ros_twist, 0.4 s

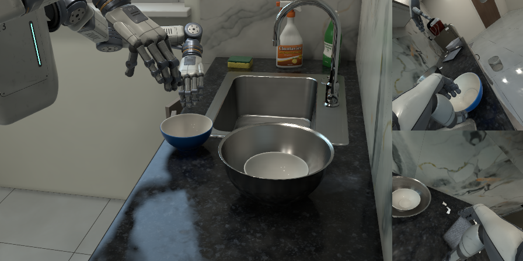R 440 53 372, 0 0 -100, 100 0 0, 96, tips 15 -12 123, 21 106 124, 4 106 125, -13 107 122, -28 104 102. L 210 450 111, 14 -22 -97, -48 84 -26, 39, tips 15 -20 124, 21 -74 126, 4 -74 125, -12 -75 121, -28 -76 110. Camera 1013 -584 694, -53 71 -46, 82 57 -6

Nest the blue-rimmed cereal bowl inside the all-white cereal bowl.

right_twist: {linear: {x: 0.000, y: 0.000, z: 0.000}, angular: {x: 0.00, y: 0.00, z: 0.00}}
right_gripper: {position: 0.096}
right_thumb: {thumb_x: 0.000, thumb_y: 0.000, thumb_z: 0.000}
right_index: {index_x: 0.000, index_y: 0.000, index_z: 0.000}
right_middle: {middle_x: 0.000, middle_y: 0.000, middle_z: 0.000}
right_ring: {ring_x: 0.000, ring_y: 0.000, ring_z: 0.000}
right_little: {little_x: 0.000, little_y: 0.000, little_z: 0.000}
left_twist: {linear: {x: -0.002, y: -0.006, z: -0.025}, angular: {x: 0.00, y: 0.00, z: 0.00}}
left_gripper: {position: 0.030}
left_thumb: {thumb_x: 0.000, thumb_y: -0.012, thumb_z: 0.000}
left_index: {index_x: 0.000, index_y: 0.012, index_z: 0.000}
left_middle: {middle_x: 0.000, middle_y: 0.013, middle_z: 0.000}
left_ring: {ring_x: 0.000, ring_y: 0.011, ring_z: 0.000}
left_little: {little_x: 0.000, little_y: 0.008, little_z: 0.000}
